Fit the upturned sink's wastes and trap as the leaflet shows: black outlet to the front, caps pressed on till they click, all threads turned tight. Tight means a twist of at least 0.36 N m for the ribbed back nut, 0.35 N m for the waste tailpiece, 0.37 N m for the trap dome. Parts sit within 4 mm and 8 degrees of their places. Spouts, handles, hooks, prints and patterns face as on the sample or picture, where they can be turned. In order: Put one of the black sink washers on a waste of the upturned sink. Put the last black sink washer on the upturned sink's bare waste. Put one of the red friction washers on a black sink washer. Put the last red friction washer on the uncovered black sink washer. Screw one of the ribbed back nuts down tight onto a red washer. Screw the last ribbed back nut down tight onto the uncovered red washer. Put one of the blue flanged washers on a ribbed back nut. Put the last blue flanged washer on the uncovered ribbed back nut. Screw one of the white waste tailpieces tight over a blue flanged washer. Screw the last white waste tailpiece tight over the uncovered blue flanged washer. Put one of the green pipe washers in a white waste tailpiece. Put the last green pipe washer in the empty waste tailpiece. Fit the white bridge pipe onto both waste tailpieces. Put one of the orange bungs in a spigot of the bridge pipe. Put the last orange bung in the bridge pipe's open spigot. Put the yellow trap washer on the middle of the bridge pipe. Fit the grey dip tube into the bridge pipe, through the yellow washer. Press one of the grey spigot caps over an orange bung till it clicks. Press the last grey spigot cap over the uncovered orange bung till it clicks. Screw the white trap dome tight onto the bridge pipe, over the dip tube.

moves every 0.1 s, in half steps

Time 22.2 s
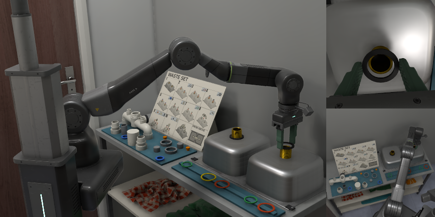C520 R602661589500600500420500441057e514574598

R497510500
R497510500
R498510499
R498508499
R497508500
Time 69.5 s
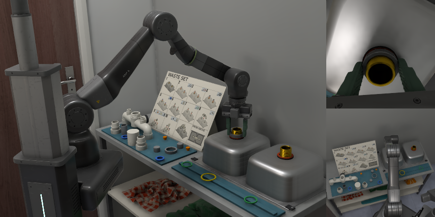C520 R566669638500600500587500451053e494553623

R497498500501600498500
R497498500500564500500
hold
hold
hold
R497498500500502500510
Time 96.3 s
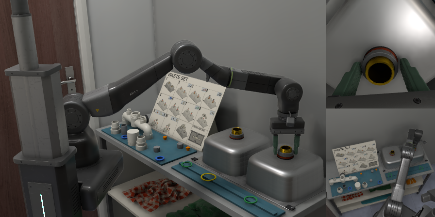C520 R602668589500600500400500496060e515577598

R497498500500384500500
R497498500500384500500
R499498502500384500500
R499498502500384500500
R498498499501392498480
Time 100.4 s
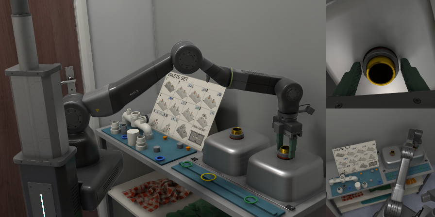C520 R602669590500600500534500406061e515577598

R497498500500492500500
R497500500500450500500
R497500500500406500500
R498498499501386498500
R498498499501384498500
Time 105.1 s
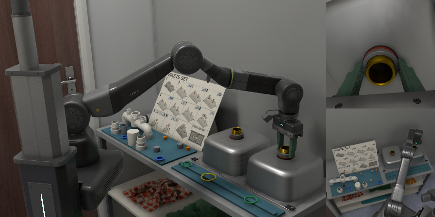C520 R603669590500600501470499595052e515578598

R494498498500616500500
R493498499500616500500
R494498501499616502500
R494498501499616502500
R494498501500616500500
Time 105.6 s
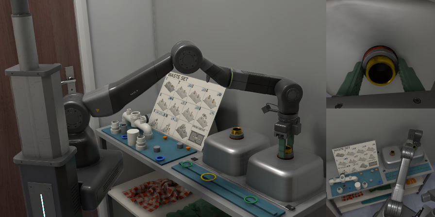C520 R602669589501600500573499569052e515577598

R494498501502616501500
R496498502502618501500
R496498502502618501500
R496498502502616501500
R496498502502616501500
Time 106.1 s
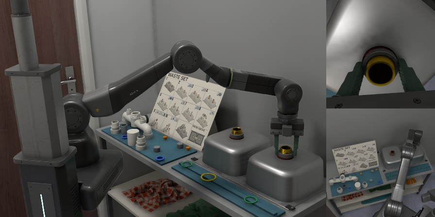C520 R602669589501600500594499465052e515577598

R498498503502618501500
R498498503502618501500
R499498502502610501510
R499498502500570500508
R497498500500526500500
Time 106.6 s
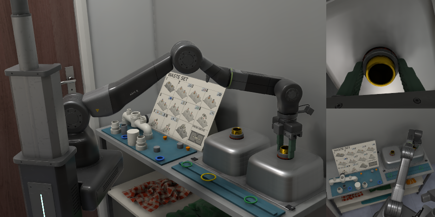C520 R602669589500600500536500407053e515577598

hold
hold
hold
R497498500500494500500
R499498502500458500500
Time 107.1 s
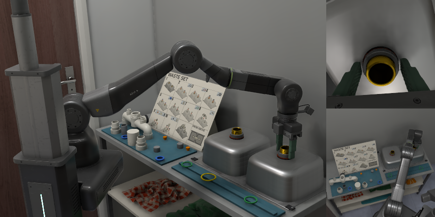C520 R602669590500600500541500409060e515577598

R499498502500420500500
R498498499500402500500
R498498499500400500500
R497498500500400500500
R497498500500400500500
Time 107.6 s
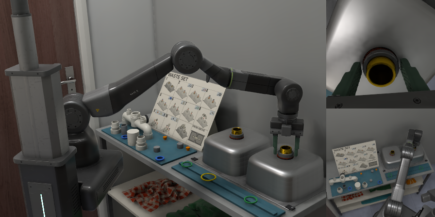C520 R602669590500600500598500478060e515578598

R497498500500400500500
R498498499500400500500
R498498499500400500500
R497498500500406500479
R497500500500442500500
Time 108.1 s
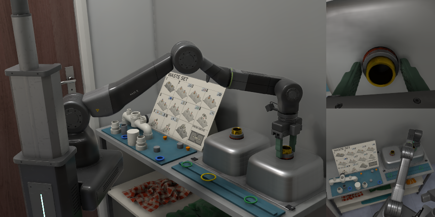C520 R602669590500600500578500563060e515578598

hold
hold
hold
hold
R497498500500508500500
R497498500500542500500
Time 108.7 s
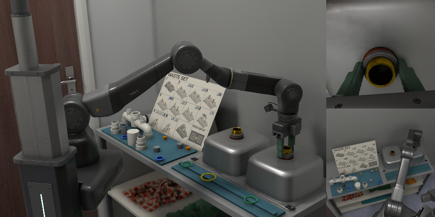C520 R602669590500600500579500561052e515578598

R497498500500580500500
R497498500500586500500
R497496500500576500500
R496496499500572500500
R497496498500574500500
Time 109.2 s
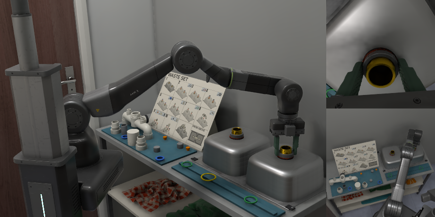C520 R602669590500600500600500496054e515578598

R497498498500572500500
R496498499500564500500
R496498499500546500500
hold
hold
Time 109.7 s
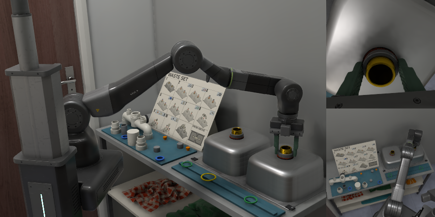C520 R602669590500600500592500461053e515577598

hold
R496498499500528500500
R496498499500550500500
R497498500500556500500
R497498500500556500500
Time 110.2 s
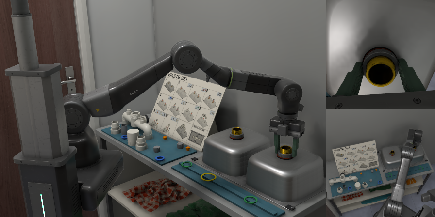C520 R602669590500600500576500435053e515577598

R497498500500540500500
R497498500502518501500
hold
R497498500500504500500
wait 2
R497498500500520500500
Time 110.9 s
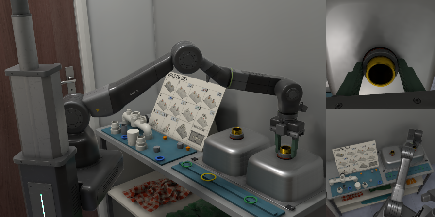C520 R602669590500600500568500427053e515577598

R497498500500538500500
R497498500500542500500
R497498500500542500500
R496498499500530500500
R496498499500516500500
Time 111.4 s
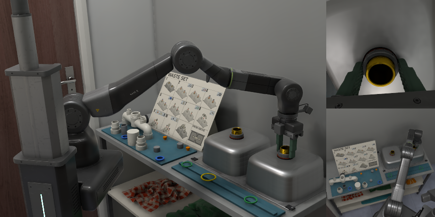C520 R602669590500600500545500411053e515577598

R497498500
hold
R497498500500506500511
hold
hold
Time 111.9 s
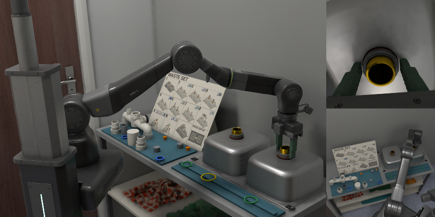C520 R602669590500600500543500410064e515577598

hold
R497496500
R497478500
R497458500
R489446504500498500500
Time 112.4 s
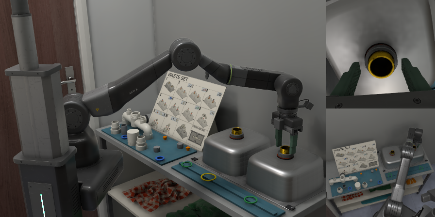C520 R602663590500600500542500409064e514575598

R473444512500494500488
R438458528500488500500
R407476541500486500500
R389494551500484500500
R385506553500482500500
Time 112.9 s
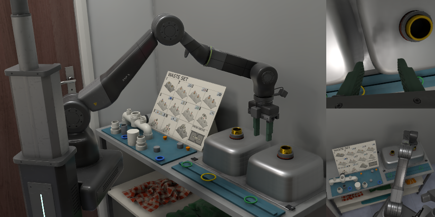C520 R580656600501600500553499415052e501554602

R385516553502482501500
R385520553502482501500
R387524551499482502500
R387526551499482502500
R387528551502480501500
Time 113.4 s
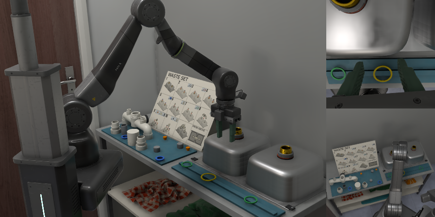C520 R549663614500600500567500426052e485539610

R387528551502480501500
R388530550500482500500
R388532550500482500500
R389532551500480500500
R389534551502480501500
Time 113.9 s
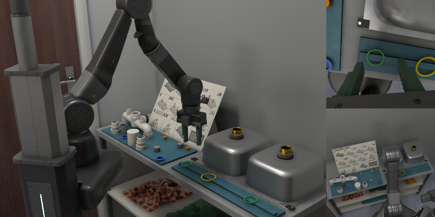C520 R518672629501600500580499440052e473533620

R389536551502482501500
R391538549500484500500
R396544546500484500500
R407546541502486501500
R434542530500490503500
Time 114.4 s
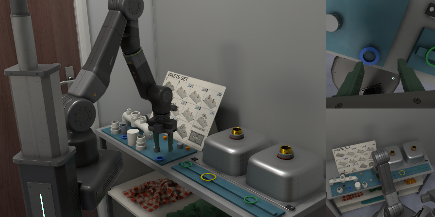C520 R490684641501600500588500453052e464536636

R461536518502492501500
R482520506
hold
R498500499500500500500
R500500500
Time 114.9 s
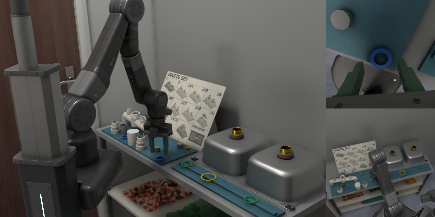C520 R487688643500600500589500455052e464539642

hold
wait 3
R500498497
hold
hold
hold
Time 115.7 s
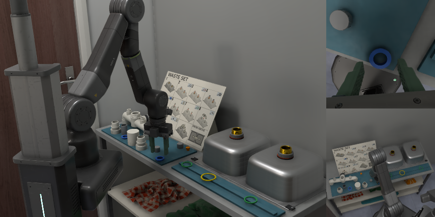C520 R487688643500600500589500455052e464539642

R497512500
R499526502
R500528500
R498524499
R498514499
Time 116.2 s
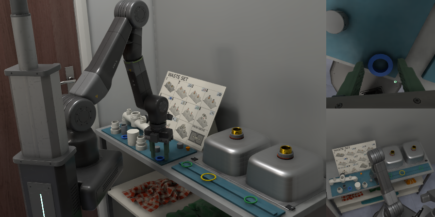C520 R487694643500600500589500455052e468544646

R498504499500500500479
R498500499
hold
hold
R498494499
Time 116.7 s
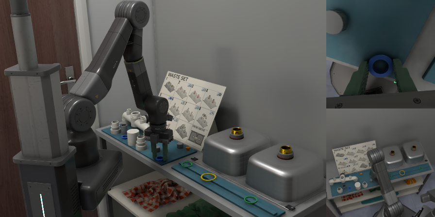C520 R487694643500600500589500455038e468545646

R502472497
R515450491
R543436478
R574430464
R597436454
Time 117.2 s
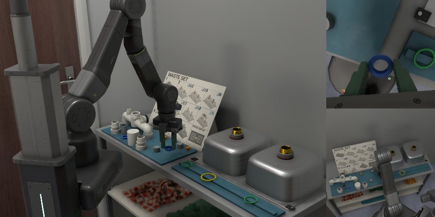C520 R500679637500600501589500455038e466535633

R608446450
R610454446
R610460446
R612464448
R613466446
